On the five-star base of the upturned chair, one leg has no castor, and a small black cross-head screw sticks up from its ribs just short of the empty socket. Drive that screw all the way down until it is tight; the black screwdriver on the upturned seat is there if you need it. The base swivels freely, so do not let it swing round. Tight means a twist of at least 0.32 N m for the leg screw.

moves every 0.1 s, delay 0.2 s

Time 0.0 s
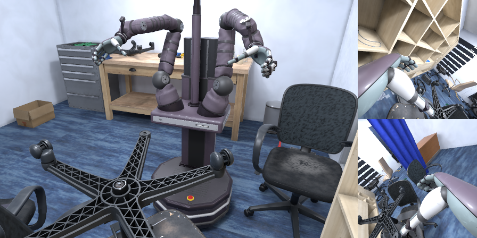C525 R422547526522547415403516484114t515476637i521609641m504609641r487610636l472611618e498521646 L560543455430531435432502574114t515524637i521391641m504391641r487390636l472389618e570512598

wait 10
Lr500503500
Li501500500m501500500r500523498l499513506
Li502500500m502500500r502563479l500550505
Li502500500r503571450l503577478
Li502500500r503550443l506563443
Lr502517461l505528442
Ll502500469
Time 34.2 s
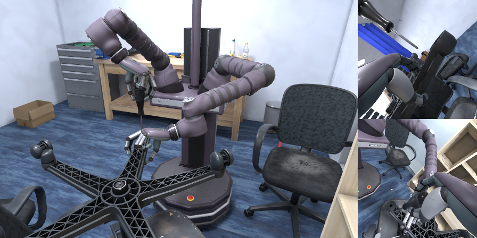C525 R465573455500600500600500505027t515520640i523561641m506563640r491536557l477536552e441518542 L462624435442577473581557489052t515494639i524427641m506427640r491468570l478468563e588561488

L499499501i500505500m499500500
Li500505500m500499500
Li500505500
Li499501500m500501500
Lt500487500i499506498m500507498r500500498l500500498
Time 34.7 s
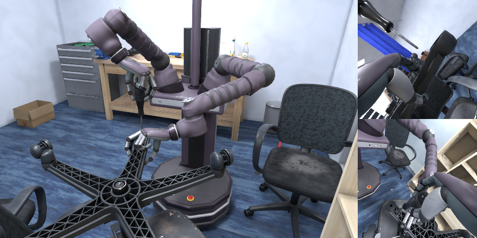C525 R465573455500600500600500505027t515520640i523561641m506563640r491536557l477536552e441518542 L461624435442577473581557489050t515495639i524432641m506427641r491468570l478468563e587561488

Lt501475498i498511496m500513496r500500496l500500497
Lt502468495i498515494m500515494l500500497
Li498515495r500500496l500500497
Lt501468494i498519495m499517495r500499496l500499497
Ll500499497
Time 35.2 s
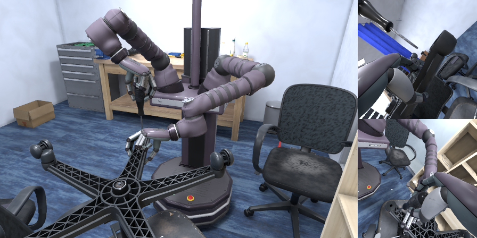C525 R465573455500600500600500505027t515520640i523561641m506563640r491536557l477536552e441518542 L462625435442577473581557489045t516491640i524433640m507430640r491468566l478468559e587560488

Lr500499497l500499497
Li497517494m499516494r500499497l500499497
hold
Lr500499497l499499497
hold
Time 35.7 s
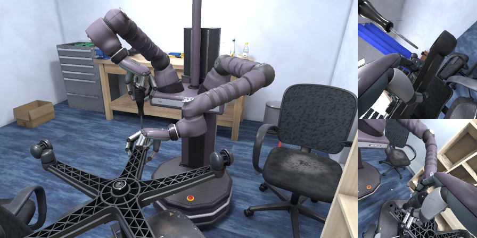C525 R465573455500600500600500505027t515520640i523561641m506563640r491536557l477536552e441518542 L461624435442577473581557489044t515492640i523434641m506431641r491466560l478466554e587560488

hold
Lr500498499l500498499
hold
hold
hold
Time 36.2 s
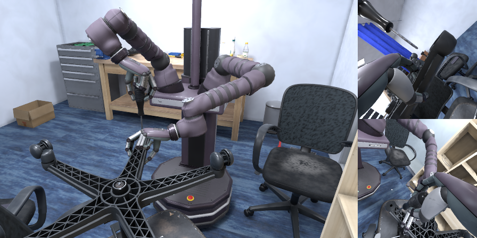C525 R465573455500600500600500505027t515520640i523561641m506563640r491536557l477536552e441518542 L461625435442577473581557489044t515492640i523434641m506431641r491464558l477464552e587560488

hold
hold
hold
hold
hold
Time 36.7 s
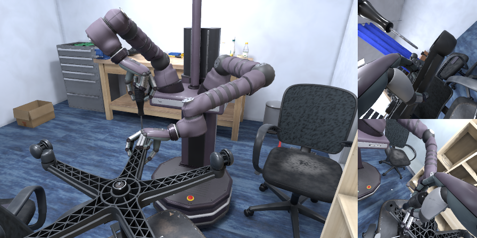C525 R465573455500600500600500505027t515520640i523561641m506563640r491536557l477536552e441518542 L461624435442577473581557489044t516492640i523434641m506431641r491464558l477464552e587560488

hold
R500502501
R500504500
R500507499
R500507499
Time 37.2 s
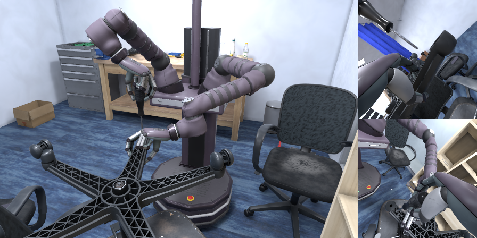C525 R465574455500600500600500505027t515520640i523561641m506563640r491536557l477536552e441518542 L461624435442577473581557489044t516492640i523434641m506431641r491464558l477464552e587560488

hold
R499502501
hold
hold
hold
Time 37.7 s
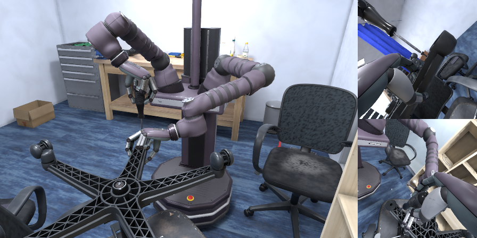C525 R465576455500600500600500505027t515520640i523561641m506563640r491536557l477536552e441519541 L461625435442577473581557489044t516492640i523434641m506431641r491464558l477464552e587560488

Lt500467493
hold
hold
R500498502
hold
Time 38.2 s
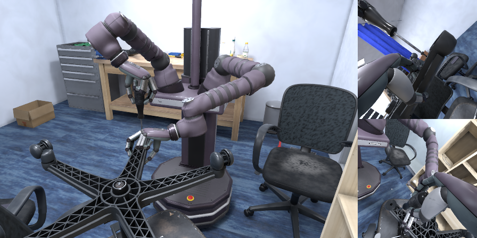C525 R465576455500600500600500505027t515520640i523561641m506563640r491536557l477536552e441519541 L462625435442577473581557489044t515492640i523434641m506431641r491464558l477464552e587560488

hold
hold
hold
hold
R501498501
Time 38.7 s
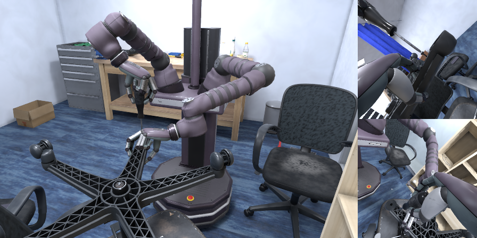C525 R465576455500600500600500505027t515520640i523561641m506563640r491536557l477536552e441519541 L462625435442577473581557489044t515492640i523434641m506431641r491464558l477464552e587560488

hold
hold
hold
hold
Lt499468493i499516495
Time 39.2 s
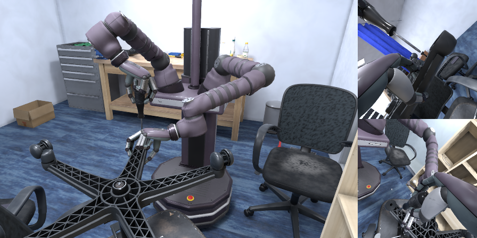C525 R465575455500600500600500505027t515520640i523561641m506563640r491536557l477536552e441519541 L462625435442577473581557489044t515492640i523434641m506431641r491464558l477464552e587560488

R501500502
hold
hold
R500500502
R500501501
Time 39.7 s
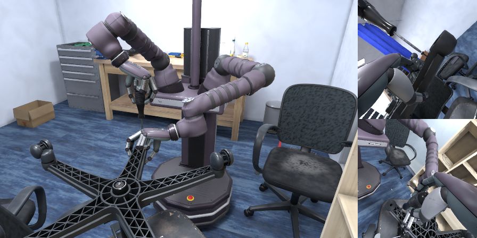C525 R465576455500600500600500505027t515520640i523561641m506563640r491536557l477536552e441519541 L462625435442577473581557489044t515492640i524434641m506431641r491464558l477464552e587560488

R500502501
R500502501
hold
hold
R499502502
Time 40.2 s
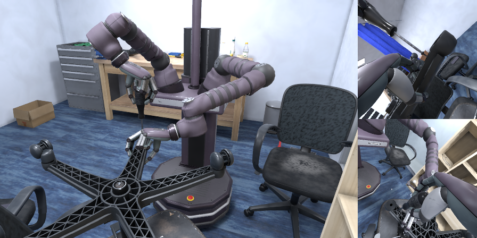C525 R465576455500600500600500505027t515520640i523561641m506563640r491536557l477536552e441519541 L462625435442577473581557490044t515492640i524434641m506431641r491464558l477464552e587561488

R499501502
R499499502
R499498501
R499497501
R499497502
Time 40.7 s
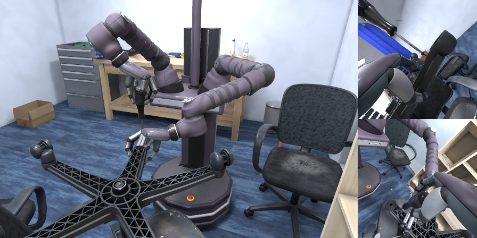C525 R465576455500600500600500505027t515520640i523561641m506563640r491536557l477536552e441519541 L462625435442577473581557490044t515492640i524434641m506431641r491464558l477464552e587561488

R499497502
hold
Rt504534489
hold
hold
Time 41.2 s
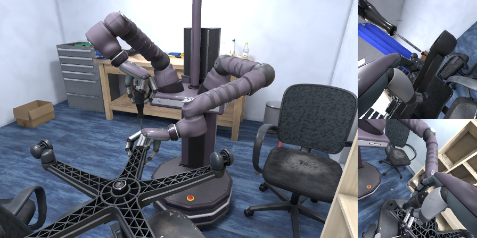C525 R464575455500600500600500505027t515520640i523561641m506563640r491536557l477536552e441519541 L462625435442577473581557490044t515492640i524434641m506431641r491464558l477464552e587561488

hold
hold
hold
hold
hold
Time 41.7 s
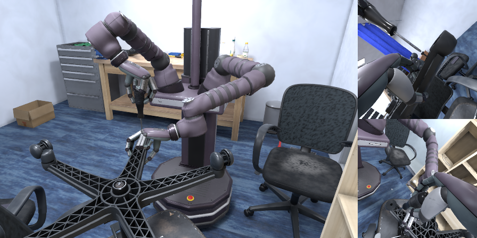C525 R464575455500600500600500505027t515520640i523561641m506563640r491536557l477536552e441519541 L462625435442577473581557490044t515492640i524434641m506431641r491464558l477464552e587561488

hold
hold
hold
hold
hold
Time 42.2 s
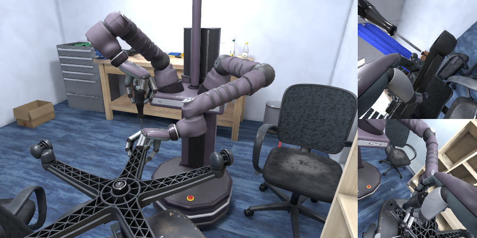C525 R464575455500600500600500505027t515520640i523561641m506563640r491536557l477536552e441519541 L462625435442577473581557490044t515492640i524434641m506431641r491464558l477464552e587561488

hold
hold
hold
hold
R501499501
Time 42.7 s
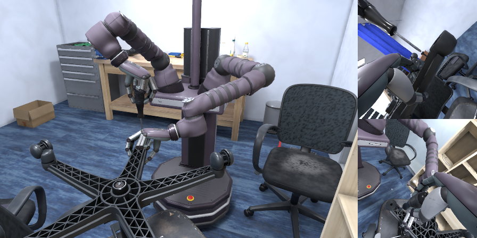C525 R464575455500600500600500505027t515520640i523561641m506563640r491536557l477536552e441519541 L462625435442577473581557490044t515492640i524434641m506431641r491464558l477464552e587561488

hold
hold
R500500501
hold
R500501501
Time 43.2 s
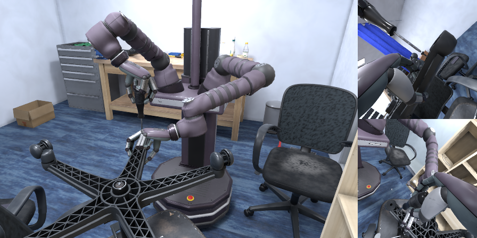C525 R465575455500600500600500505027t515520640i523561641m506563640r491536557l477536552e441519541 L462625435442577473581557490044t515492640i524434641m506431641r491464558l477464552e587561488

R500501502
R500502502
R500502502
hold
hold
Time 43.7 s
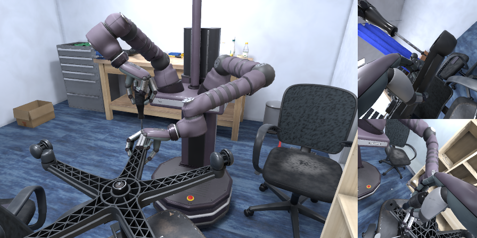C525 R465577455500600500600500505027t515520640i523561641m506563640r491536557l477536552e441519541 L462625435442577473581557490044t515492640i524434641m506431641r491464558l477464552e587561488

hold
hold
hold
R500500501500512500500t502533490m500485494
R500500501500526500500t502531491i498484494
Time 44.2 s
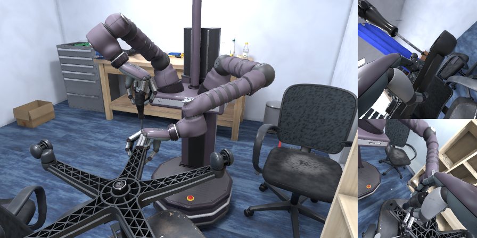C525 R465577455500600500600500505027t515520640i523561641m506563640r491536557l477536552e441519541 L462625435442577473581557490044t515492640i524434641m506431641r491464558l477464552e587561488

R500500501500546500500t502529491i498485494m500486494
R500501501500561500500t502528492i498485495m500486495
R499501501499568500500t504527492i497486495
R499501502499569500500t506527493m499486495
R498501502499564499500t511526493i497489496
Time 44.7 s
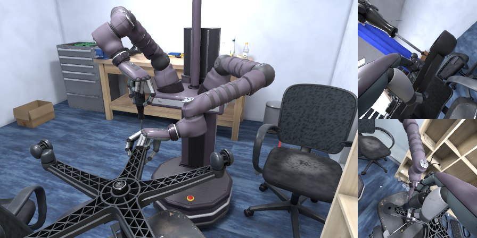C525 R465577454499600501579501439026t507520639i524559640m507564641r491536557l477536552e440505555 L462624435442577473581557490044t515492640i524434641m506431641r491464558l477464552e587561488

R498501501499557499500t514526493
R498501501499551500500 L500499501
R499501501499548501500
R500501501499548501500t514526493
R500501501500548501500
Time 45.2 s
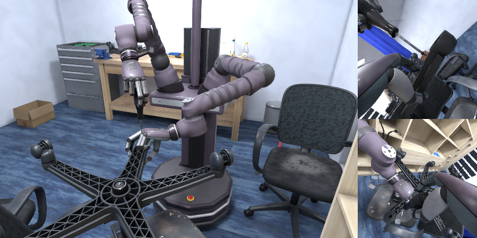C525 R465577454501600501520501402027t509520639i524560640m506564641r491536557l477536552e457491566 L462625435442577473581557490044t515492640i524434641m506431641r491464558l477464552e587561488

R500501501500549501500e586501495
R499501501500557501500
R499501501500567502500t513526493
R499500501500575502500
R499500501500578502500
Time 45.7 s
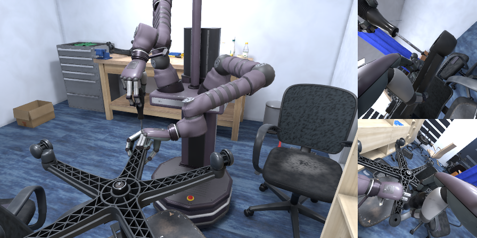C525 R464577454502600500448501414027t511519639i524560640m506563640r491536557l477536552e490491564 L462625435442577473581558490044t515492640i524434641m506431641r491464558l477464552e587561487

R500500501500579502500
R500500502501578502500
R501501503501569501500
R501501503501555501500
R501500503501523500500
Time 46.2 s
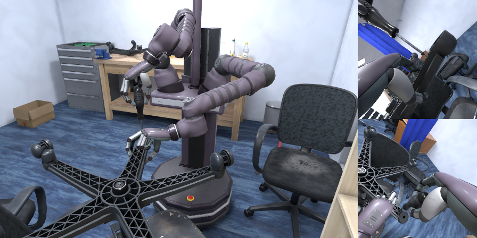C525 R464577453500600499400501505028t514519639i524561641m506563641r491536557l477536552e508513546 L462625435442577473581558490044t515492640i524434641m506431641r491464558l477464552e587561488

R501499503501489500500
R501495502501461500500
R502491502501445500500t509527493i497486495
R501488502500435501500
R502487502500429501500t500527493m500491496
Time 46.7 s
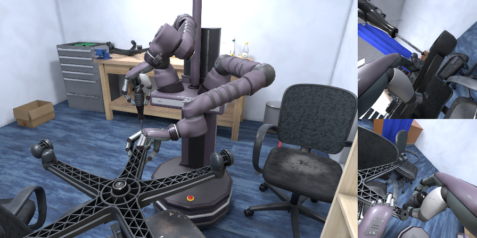C525 R464576454501600500401501485027t524519640i523562641m506560640r491536557l477536552e508510549 L462625435442577473581558489044t515492640i524434641m506431641r491464558l477464552e587561488

R502492503500424500500t497526493
R502496503500423500500t495526493
R501498503499430500500
R501498502498438500500
R501496502497445500500t496526493
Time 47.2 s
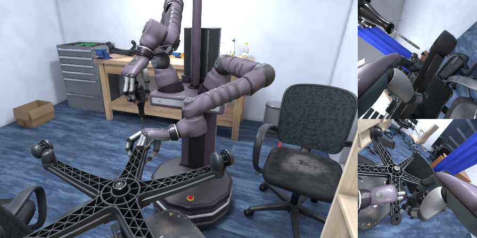C525 R464574454500600502454502411027t522519640i522562641m506561640r491536557l477536552e489491565 L462625435442577473581558490044t515492640i524434641m506431641r491464558l477464552e587561488

R501495501498448499500
R500494502498450499500
R499494501498451499500
R498494501498448499500
R499495502499443499500
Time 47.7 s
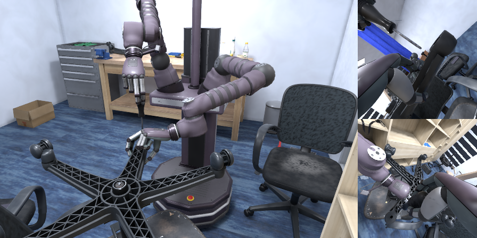C525 R465574455499600501532501405028t518519640i522562641m506562641r491536557l477536552e457490567 L462625435442577473581557490044t515492640i524434641m506431641r491464558l477464552e587561488

R499496502500437499500t499525493i499486495m500488495
R499496502500430498500
R498498501500428498500 Lt500468493i498515496
R497501502500435498500
R496504502500448498500
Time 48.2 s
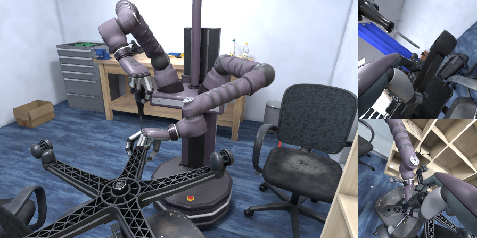C525 R465573455498600500595502468028t517519639i524562641m506562641r491536557l477536552e441506553 L462625435442577473581557490044t515491640i524434641m506431641r491464558l477464552e587561488

R497506503501467498500
R498505502t499525494
hold
R500501502
hold
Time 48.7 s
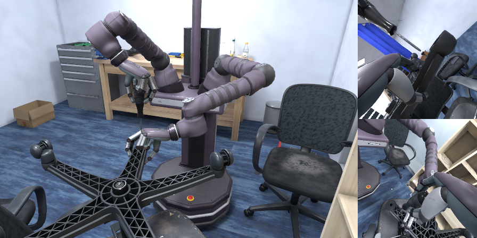C525 R464575455500600500600500505028t515519640i524561641m506563641r491536557l477536552e442518541 L462625435442577473581558489044t515491640i524434641m506431641r491464558l477464552e587561488

hold
hold
hold
hold
hold
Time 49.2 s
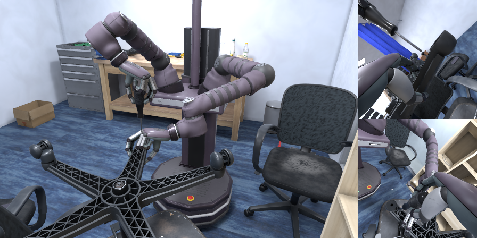C525 R464576455500600500600500506028t514519640i524561641m506563641r491536557l477536552e442519541 L462625435442577473581558489044t515491640i524434641m506430641r491464558l477464552e587561488

hold
Rt502526493
hold
hold
hold
